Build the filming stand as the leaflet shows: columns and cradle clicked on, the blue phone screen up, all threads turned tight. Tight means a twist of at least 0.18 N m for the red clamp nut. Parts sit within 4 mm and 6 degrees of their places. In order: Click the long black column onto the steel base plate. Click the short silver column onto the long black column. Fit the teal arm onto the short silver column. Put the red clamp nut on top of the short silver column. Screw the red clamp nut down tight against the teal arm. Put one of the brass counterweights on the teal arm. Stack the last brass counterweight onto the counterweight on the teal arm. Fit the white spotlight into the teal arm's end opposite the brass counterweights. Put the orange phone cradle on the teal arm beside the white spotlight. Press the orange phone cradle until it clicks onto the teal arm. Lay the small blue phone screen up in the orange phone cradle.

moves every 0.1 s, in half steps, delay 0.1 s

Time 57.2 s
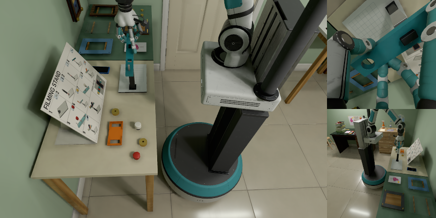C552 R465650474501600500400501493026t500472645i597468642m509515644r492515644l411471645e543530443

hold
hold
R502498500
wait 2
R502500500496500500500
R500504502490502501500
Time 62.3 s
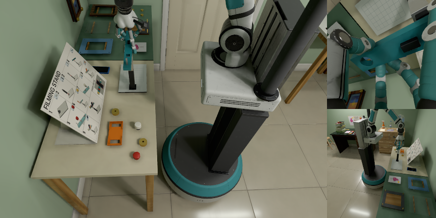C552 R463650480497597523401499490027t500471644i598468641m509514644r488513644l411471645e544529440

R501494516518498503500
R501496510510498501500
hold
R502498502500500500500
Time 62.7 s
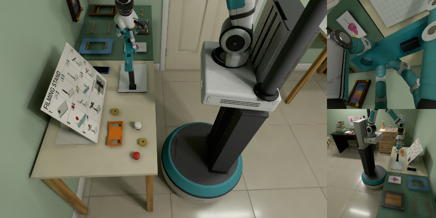C552 R463649483495594535401499488027t500471644i598468641m509514644r488513644l411471645e545529439

hold
hold
hold
hold
R502498504492500499500
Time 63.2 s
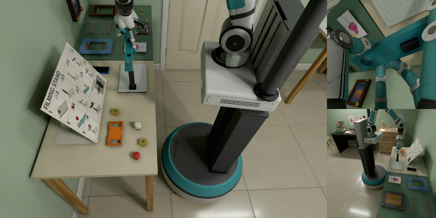C552 R463649483495593535401499488027t500471644i598468641m509514644r488513644l411471645e544529439

R503498508484500499500
R503498514482500499500
R501498516480500497500
R501498522480502497500
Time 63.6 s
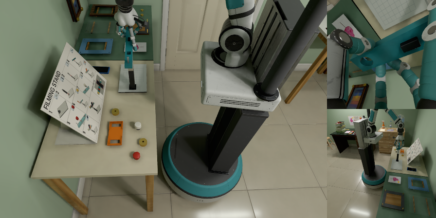C552 R463649485496597524401499488027t500471644i598468641m509514644r488513644l411471645e544529442

R500498528480502499500
R502498530482500499500
R500498532486500499500
R500496532490500499500
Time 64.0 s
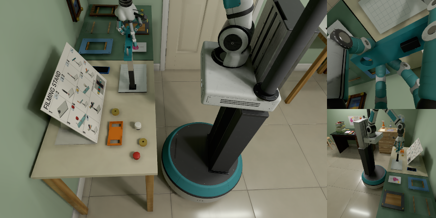C552 R462649491497599511401499489027t500471644i598468641m509514644r488513644l411471645e541531447

R502498528494500498500
R501498518
hold
Rm502469482r504469479
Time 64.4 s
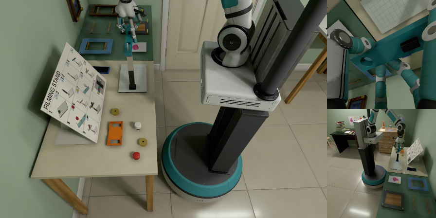C552 R462649495498600509401499489027t500471644i598468641m509514644r488513644l411471645e540532449

hold
hold
R502508500502500502500
R502518498504500502500
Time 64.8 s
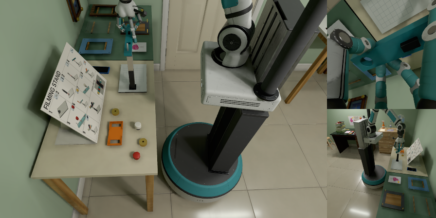C552 R462650495498599510401499489027t500471644i598468641m510514644r489513644l411471645e540532449

R504522498504500502500
R504522498504500502500
R504520500
R502516500
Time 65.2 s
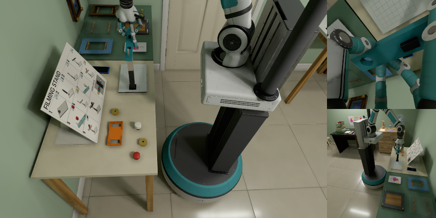C552 R462655495497599513401498489027t500471644i598468641m510514644r489513644l411471645e538533449

R502512502
R502510500
R502508500
R502506500
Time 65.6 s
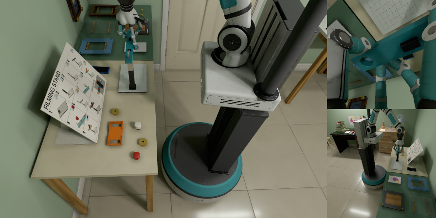C552 R462658495497599513401498489027t500471644i598468641m510514644r489513644l411471645e537534450

R502506500
R502506500
R502506500
R502506500
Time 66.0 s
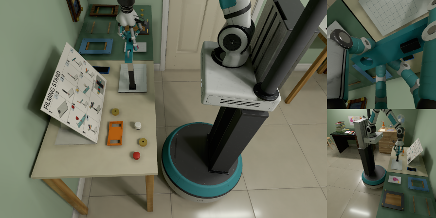C552 R462659495497599513401498489027t500471644i598467641m509514644r489513644l411471645e536534451

R502506500
R502506500
hold
hold
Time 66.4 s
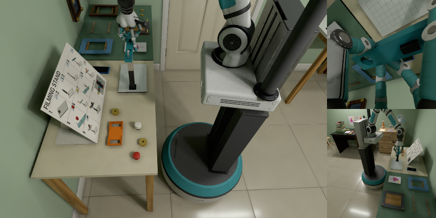C552 R462661495497599512401498489027t500471644i598467641m509514644r488513644l411471645e535535451

hold
hold
Rt500531481i500501500m501480490r505480488
R504496500t500506498i501500500m500496499r501496499
Rt500499500m501500500r499500500
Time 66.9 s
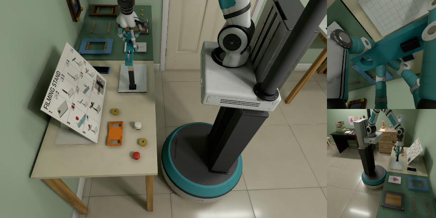C552 R462661495497599513401498489027t500472644i598468641m510515644r489514644l411471645e535535451

R502494500t500499500
Rt500500499m501500499r499500499
R502492498t500500499i499500501m501500499r499500499
R503476490t500497500m503502500r497502500
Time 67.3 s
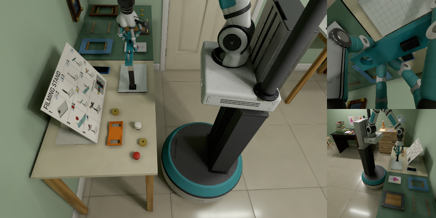C552 R462660495497599513401498489032t500468645i599468641m510517644r488516645l411471645e536535451

R506458476502498504500t500492501i506498496m508509501r492509501l489496494
R511448449503494512500t500491502i510497492m510512502r491513502l487496492
R515448423503488520500t500495502l484495489
R516456411503480522500i507498494r497506501l488496491
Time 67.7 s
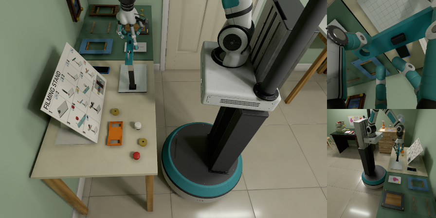C552 R463652487491599514401493486053t500460646i604466637m518526646r481525646l401468640e547528443

R516468409503474522500t500501500i507498494l491497493
R514478411501472522500t500502500l494498495
R514484415501472520500t500502500l496498496
R514486415501470518500t500503500
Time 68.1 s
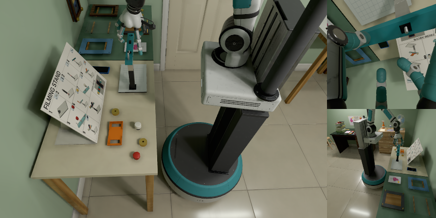C552 R466645467472595513408478468058t500461646i612464630m521529646r479528646l390464631e562524434

R514490411501470514500
R516494405501468508500t500502500l499500499
R515496399502466502500
R513500397502464500500
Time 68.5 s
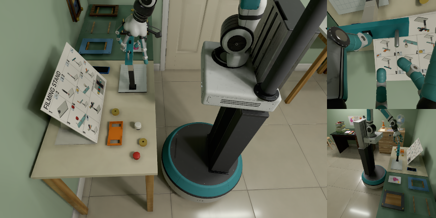C552 R469644447462592507420471447056t500464646i612463630m521529646r479528646l388463629e572523431

R513504395500464498500
R515508397500466498500
R515512397500466500500
R513516397500464500500
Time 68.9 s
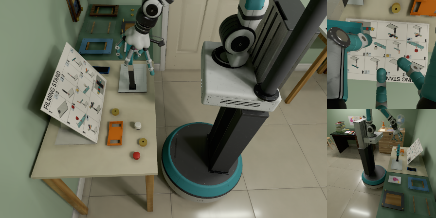C552 R471645425462592499436473428056t500464646i612463630m521529646r479528646l388464629e574523430

R513520397500464500500
R513526399502464500500
R513530401502466500500
R514536403500466500500
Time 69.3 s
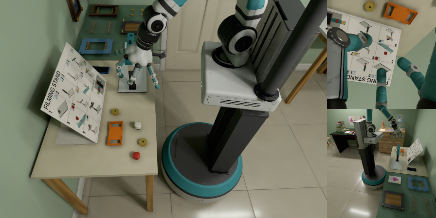C552 R474650402463592491457474414056t500464646i612463630m521529646r479528646l388464629e569523428

R514542403500466502500
R512548407502464502500
R510554411502464502500
R511558419506468496500
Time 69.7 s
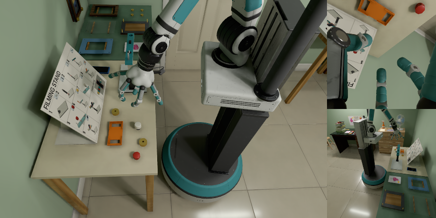C552 R477659382465592484481476405056t500464646i612463630m521529646r479528646l388464629e557525421

R509560427509470489500
R508558437513472485500
R507558447517474481500
R505562454517474479500
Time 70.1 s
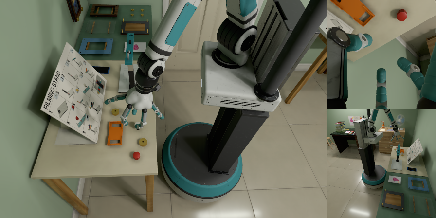C552 R479672367476596485500485401056t500464646i612463630m521529646r479528646l388464629e543532409

R503568458517474481500
R503578462515476481500
R504588466515478481500
R504592476511484485500
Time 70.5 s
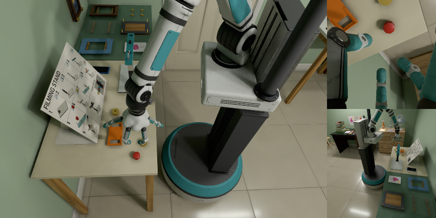C552 R480688358493600495517496402056t500464646i612463630m521529646r479528646l388464629e529544395

R503586484507490489500
R503570492504496496500
R504552498
R502528500
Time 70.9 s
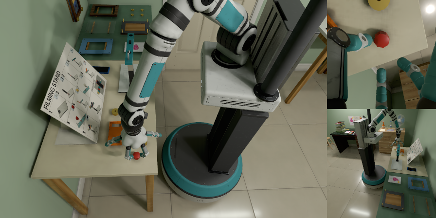C552 R480706354500600501523501403056t500464646i612463630m521529646r479528646l388464629e521556387

R502508502
R502498502500498500500
hold
R500496502500500500500
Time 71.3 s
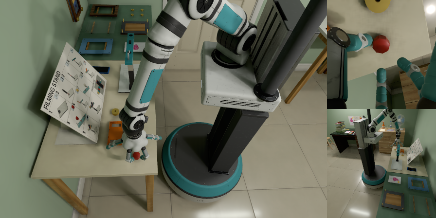C552 R481708354500600501524501403056t500464646i612463630m521529646r479528646l388464629e521557386

R502500502t500501500m500499500r501499500
R500514502498504500500t500504500m498497500r503496500
R500532504498506500500t500504500
R500536504t500504500m498497500r503496500
